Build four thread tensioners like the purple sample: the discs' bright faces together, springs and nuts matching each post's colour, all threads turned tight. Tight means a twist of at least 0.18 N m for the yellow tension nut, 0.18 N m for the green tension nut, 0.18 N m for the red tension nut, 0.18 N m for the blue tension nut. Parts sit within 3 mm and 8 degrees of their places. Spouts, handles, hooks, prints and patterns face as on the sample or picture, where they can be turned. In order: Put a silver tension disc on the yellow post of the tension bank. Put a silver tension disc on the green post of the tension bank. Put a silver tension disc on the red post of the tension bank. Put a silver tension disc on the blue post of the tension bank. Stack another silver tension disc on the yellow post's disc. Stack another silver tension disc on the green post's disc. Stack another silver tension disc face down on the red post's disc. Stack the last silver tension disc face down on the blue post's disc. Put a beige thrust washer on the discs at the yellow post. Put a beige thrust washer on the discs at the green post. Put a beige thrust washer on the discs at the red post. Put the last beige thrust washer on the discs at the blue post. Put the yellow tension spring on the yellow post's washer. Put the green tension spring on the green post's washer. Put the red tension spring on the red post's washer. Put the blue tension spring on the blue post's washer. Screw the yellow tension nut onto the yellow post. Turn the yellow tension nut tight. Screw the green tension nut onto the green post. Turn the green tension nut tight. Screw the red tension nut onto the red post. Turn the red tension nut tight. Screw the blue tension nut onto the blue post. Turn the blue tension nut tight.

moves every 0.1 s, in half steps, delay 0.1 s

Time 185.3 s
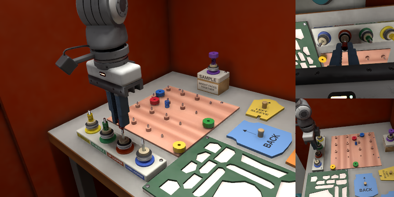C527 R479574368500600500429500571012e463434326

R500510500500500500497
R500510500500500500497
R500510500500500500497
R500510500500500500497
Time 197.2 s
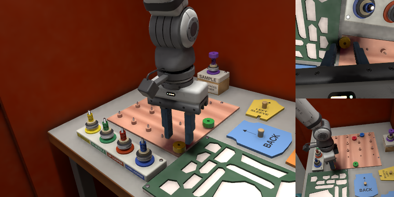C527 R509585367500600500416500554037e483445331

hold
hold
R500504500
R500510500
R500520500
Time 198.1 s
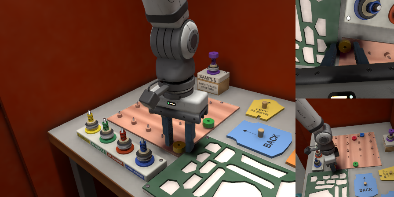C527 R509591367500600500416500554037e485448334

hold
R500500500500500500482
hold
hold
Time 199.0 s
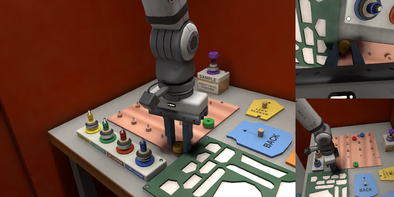C527 R509590367500600500416500554026e484447333

R491442504500488500500
R470438515500478502500
R448444524498468502500
R431460531498464500500
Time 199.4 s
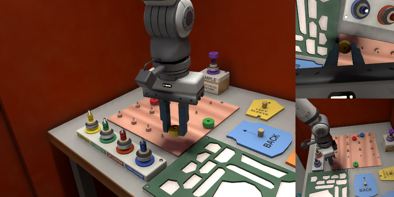C527 R504578369499600500410499543026e475439328

R424474535500464500500
R422484535500464500500
R420490536500464502500
R420492536500466502500
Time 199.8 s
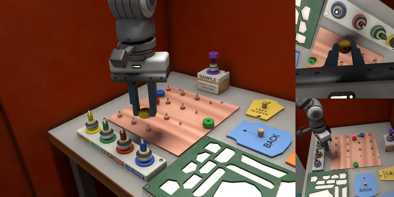C527 R488572376500600499401500517026e465437329

R420492536502466502500
R420492538502464502500
R422492537500464500500
R426496535500466500500
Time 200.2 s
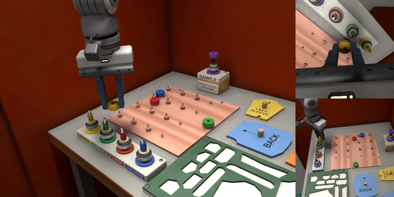C527 R470571384499600500401499489026e456437332

R433502529500470502500
R455508520500480502500
R478514511500490500500
R493510504500496500500
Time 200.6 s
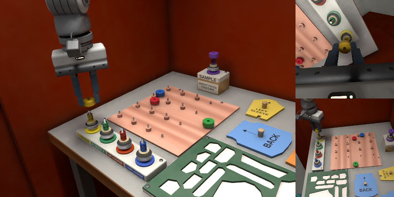C527 R458572390499600499404499471026e451438335

hold
hold
hold
hold
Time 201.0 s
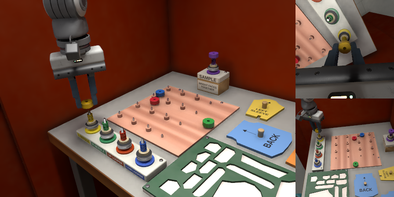C527 R457572390499600499405499470026e451439336

R502502498
R502506498
R502510500
R500510500
R500510500
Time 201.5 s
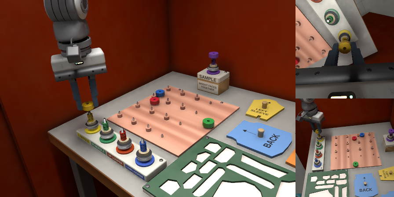C527 R458574390499600499405499470026e451439337

R500510498
R500508500
hold
R500500500
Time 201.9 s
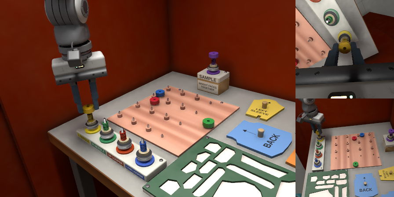C527 R458576390499600500405499470026e451440338

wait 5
R500500500500540500500
R500500500500582500500
R500500500500598500500
R500500500500598500500
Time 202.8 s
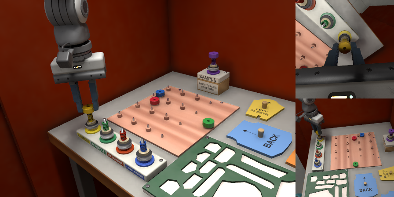C527 R458576390500600500400500509026e451440338

R500500500500598502500
R500500500500598502500
R500500500500598500500
R500500500500598502500
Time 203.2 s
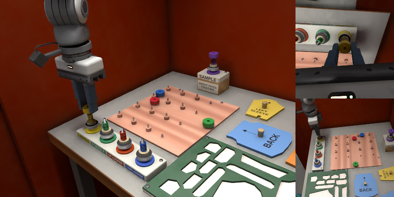C527 R458576390500600500433500574026e451440338

R500500500500598502500
R500500500500598500500
R500500500500598500500
R500500500500598500500
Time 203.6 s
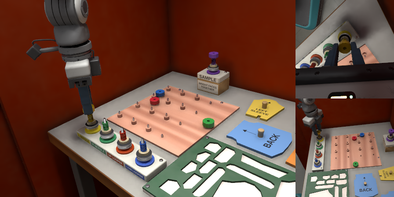C527 R458576390500600500500500600026e451440338

R500500500500598500500
R500500500500598500500
R500500500500598500500
R500500500500598500500
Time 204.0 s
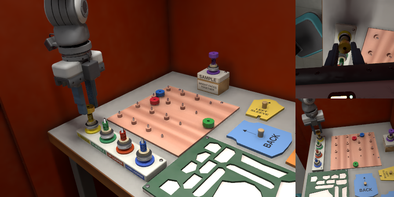C527 R458576390500600499568500573026e451440338

R500500500500600500500
R500500500500592500510
R500500500500558500500
hold
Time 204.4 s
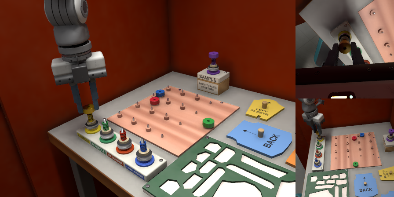C527 R458576390500600499599500514031e451440338

hold
hold
hold
R500500498500454500500
R500500498500408500500
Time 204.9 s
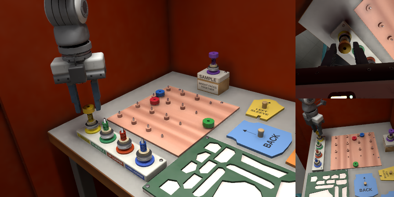C527 R458576390500600499599500514036e451440338

R500500500500392500500
R500500500500390500500
R500500500500390500500
R500498500500390500500
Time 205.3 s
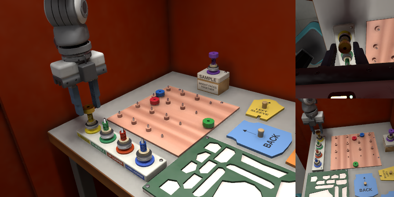C527 R458576390500600499558500582036e451440338

R500498500500390500500
R500500500500392500500
R500500500500392500500
R500500500500390500500
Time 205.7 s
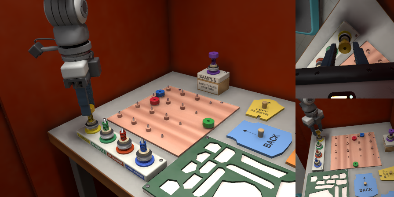C527 R458576390500600500479500598036e451440338

R500500500500390500500
R500500500500390500500
R500500500500390500500
R500500500500390500500
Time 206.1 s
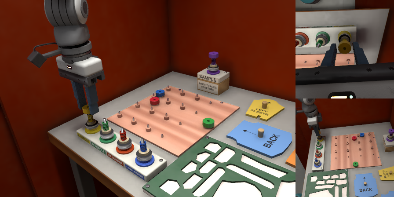C527 R458576390499600500413499550036e451440338

R500500500500390500500
R500500498500390500500
R500500498500392500500
R500498500500392500500
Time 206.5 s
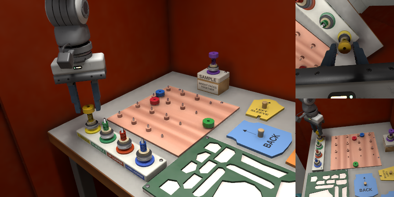C527 R457576390499600500405499470036e451440338

R500498500500390500500
R502500500502390500500
R500500500502390500500
R500500500500390500500
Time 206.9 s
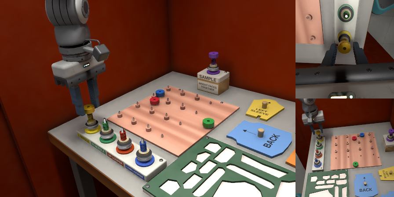C527 R458576390499600500458499409036e451440338

R500500500500390500500
R500500500500390500500
R500500500500390500500
R500500500502392500500
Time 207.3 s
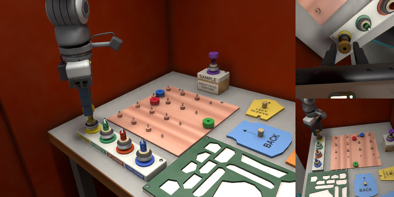C527 R458576390499600499539499408036e451441338

R500500500502392500500
R500498500500398500500
R500498500500436500500
R500500500500478500500
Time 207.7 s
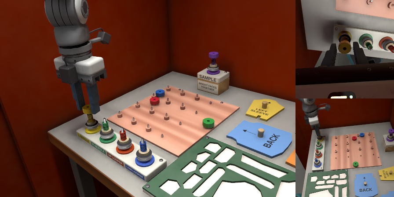C527 R458576390500600499592500460036e451440338

hold
R500500500500500500481
hold
hold
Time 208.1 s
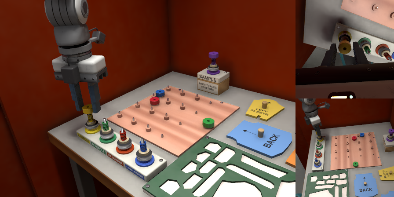C527 R458576390500600499593500464033e451441338

hold
R500500498500508500500
R500500498500546500500
R500500498500588500500
